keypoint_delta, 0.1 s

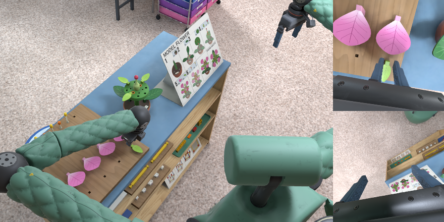R 536 864 1117, 0 100 0, -80 0 -60, 110. L -87 1226 838, -18 98 13, 59 0 81, 24. Camera 1293, 4 77 64, 100 -5 0

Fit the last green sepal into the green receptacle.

R500500500 L500503499500500500500501500
